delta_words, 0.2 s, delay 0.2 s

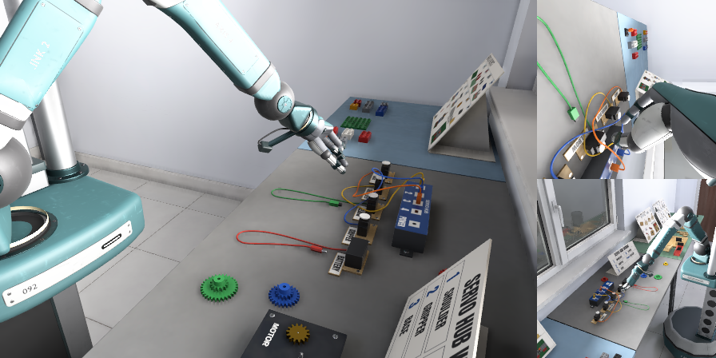R 168 343 786, 62 76 -19, 32 -3 95, 10, tips 15 29 124, 15 64 125, 6 44 75. Base. Camera 452, 0 44 90, 100 -1 0

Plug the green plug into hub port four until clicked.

R left 18 down 58 away 12 tipnear 1 ccw 1 tipleft 3 open 1t500499500i499500500m500500500 B500500500
